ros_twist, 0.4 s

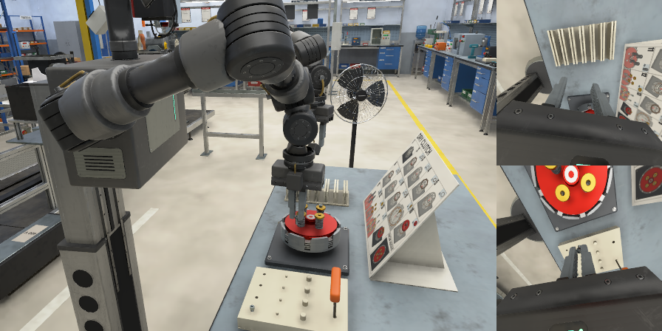R 480 -119 170, -1 0 -100, 98 -19 -1, 9. L 520 277 222, 0 0 -100, 90 -43 0, 46. Base. Camera 493 -869 575, -15 92 -36, 99 15 -2

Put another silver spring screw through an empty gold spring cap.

right_twist: {linear: {x: 0.087, y: 0.141, z: 0.001}, angular: {x: 0.00, y: 0.00, z: 1.85}}
right_gripper: {position: 0.000}
left_twist: {linear: {x: 0.000, y: 0.000, z: 0.000}, angular: {x: 0.00, y: 0.00, z: 0.00}}
left_gripper: {position: 0.046}
cmd_vel: {linear: {x: 0.000, y: 0.000}, angular: {z: 0.000}}
